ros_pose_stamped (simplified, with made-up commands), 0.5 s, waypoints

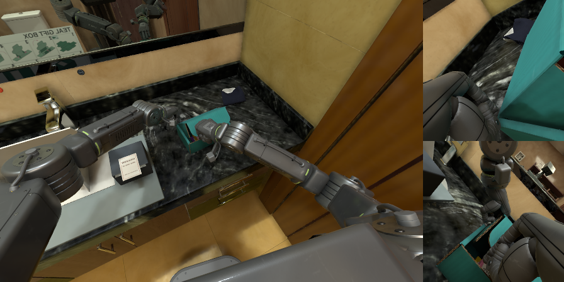R 537 -90 110, 33 12 -94, 82 45 34, 0, tips 18 37 68, 15 38 104, 5 36 63, -8 34 56, -18 32 50. L 670 -20 66, 4 -18 -98, -86 50 -13, 0, tips 18 -37 68, 14 -42 105, 5 -37 63, -8 -34 56, -19 -33 50. Base. Head -15 52. Camera 127 -20 623, 59 -16 -79, -26 -97 0
right_pose: {position: {x: 0.5366, y: -0.0902, z: 0.1098}, orientation: {x: 0.504, y: 0.845, z: 0.137, w: 0.111}}
right_gripper: {position: 0.0000}
right_thumb: {thumb_x: 0.0177, thumb_y: 0.0368, thumb_z: 0.0676}
right_index: {index_x: 0.0147, index_y: 0.0385, index_z: 0.1040}
right_middle: {middle_x: 0.0048, middle_y: 0.0363, middle_z: 0.0628}
right_ring: {ring_x: -0.0081, ring_y: 0.0336, ring_z: 0.0559}
right_little: {little_x: -0.0184, little_y: 0.0321, little_z: 0.0503}
left_pose: {position: {x: 0.6698, y: -0.0199, z: 0.0662}, orientation: {x: 0.492, y: -0.866, z: 0.090, w: 0.028}}
left_gripper: {position: 0.0000}
left_thumb: {thumb_x: 0.0177, thumb_y: -0.0367, thumb_z: 0.0677}
left_index: {index_x: 0.0142, index_y: -0.0418, index_z: 0.1049}
left_middle: {middle_x: 0.0052, middle_y: -0.0369, middle_z: 0.0629}
left_ring: {ring_x: -0.0081, ring_y: -0.0337, ring_z: 0.0555}
left_little: {little_x: -0.0189, little_y: -0.0328, little_z: 0.0502}
base: {forward: 0.0000, left: 0.0000, turn_left: 0.000}
head: {pan: -0.263, tilt: 0.907}

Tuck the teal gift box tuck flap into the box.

right_pose: {position: {x: 0.5686, y: -0.0825, z: 0.0958}, orientation: {x: 0.529, y: 0.800, z: 0.224, w: 0.175}}
right_thumb: {thumb_x: 0.0183, thumb_y: 0.0370, thumb_z: 0.0677}
right_index: {index_x: 0.0127, index_y: 0.0467, index_z: 0.1061}
right_middle: {middle_x: 0.0048, middle_y: 0.0362, middle_z: 0.0628}
right_ring: {ring_x: -0.0081, ring_y: 0.0336, ring_z: 0.0558}
right_little: {little_x: -0.0186, little_y: 0.0319, little_z: 0.0511}
left_pose: {position: {x: 0.6692, y: -0.0204, z: 0.0662}, orientation: {x: 0.491, y: -0.866, z: 0.090, w: 0.028}}
left_thumb: {thumb_x: 0.0181, thumb_y: -0.0374, thumb_z: 0.0675}
left_index: {index_x: 0.0152, index_y: -0.0358, index_z: 0.1029}
left_middle: {middle_x: 0.0050, middle_y: -0.0364, middle_z: 0.0630}
left_ring: {ring_x: -0.0079, ring_y: -0.0336, ring_z: 0.0556}
left_little: {little_x: -0.0187, little_y: -0.0328, little_z: 0.0509}
base: {forward: 0.0000, left: -0.0001, turn_left: 0.000}
